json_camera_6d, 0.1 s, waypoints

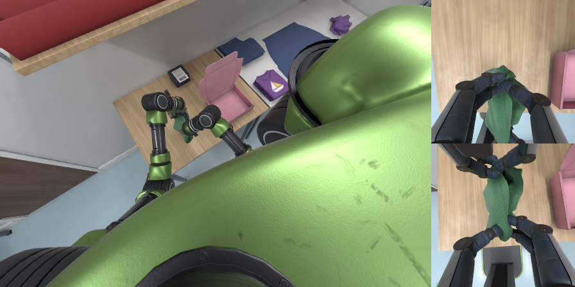R -141 -80 753, -27 -6 96, 82 -54 19, 0, tips 0 -6 141, 12 11 145, -12 8 145. L -204 -163 781, -16 11 98, 86 -46 20, 0, tips 0 2 140, 12 -6 144, -12 -6 144. Base. Camera 1700, 0 -31 -95
{"right": {"position": [-0.141, -0.080, 0.753], "rotation": [-0.507, -0.839, -0.199, 0.819, -0.540, 0.194], "gripper": 0.000, "thumb": [0.000, -0.006, 0.141], "index": [0.012, 0.011, 0.145], "middle": [-0.012, 0.008, 0.145]}, "left": {"position": [-0.204, -0.163, 0.781], "rotation": [-0.477, -0.879, 0.024, 0.864, -0.464, 0.196], "gripper": 0.000, "thumb": [0.000, 0.002, 0.140], "index": [0.012, -0.006, 0.144], "middle": [-0.012, -0.006, 0.144]}, "base": [0.000, 0.000, 0.000]}

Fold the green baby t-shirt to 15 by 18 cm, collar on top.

{"right": {"position": [-0.134, -0.086, 0.747], "rotation": [-0.507, -0.837, -0.206, 0.819, -0.542, 0.187], "gripper": 0.000, "thumb": [0.000, 0.009, 0.133], "index": [0.012, -0.005, 0.138], "middle": [-0.012, -0.006, 0.138]}, "left": {"position": [-0.197, -0.170, 0.774], "rotation": [-0.475, -0.880, 0.015, 0.865, -0.464, 0.192], "gripper": 0.000, "thumb": [0.000, -0.010, 0.133], "index": [0.012, 0.006, 0.138], "middle": [-0.012, 0.006, 0.138]}, "base": [0.000, 0.000, 0.000]}
